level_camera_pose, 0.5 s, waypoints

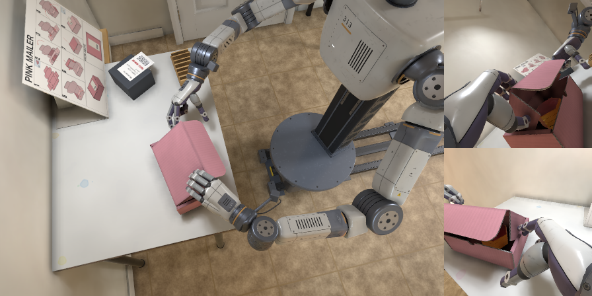R -121 875 473, 19 72 -67, -88 -18 -44, 96, tips 15 -9 124, 24 106 124, 6 103 126, -10 40 66, -22 39 59. L -72 833 256, -60 64 48, 50 76 -41, 53, tips 15 -14 124, 21 -84 126, 4 -80 125, -13 -76 121, -28 -78 109. Camera 1761, -2 92 40, 100 2 0
R470719368519572433412482456096t500500500i500500500m500500500r500500500l500500500 L482708314440564548550576459053t500500500i500500500m500500500r500500500l500500500

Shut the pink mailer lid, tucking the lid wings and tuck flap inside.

R482703373490587451408473471096t500501501i500498501 L481710312443572540559570459052t501500500i500502500
